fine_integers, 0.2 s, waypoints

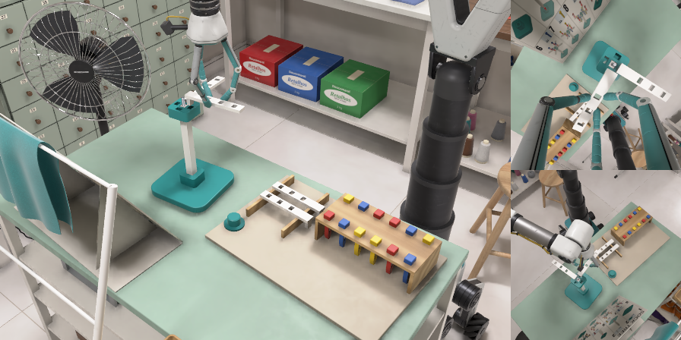R 590 -270 284, 0 1 -100, -96 -29 -1, 27, tips 0 -17 200, 18 12 200, -17 12 200. Base. Camera 1234 598 907, -52 -60 -61, -74 67 -2
59043,-26989,28385,-25196,18641,23,2696,0,-1732,19951,1771,1188,19960,-1721,1204,19978,0,0,0

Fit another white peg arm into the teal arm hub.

59119,-26843,27441,-25166,18684,37,1237,0,169,19286,819,-223,19495,-786,-148,19519,3,-5,1
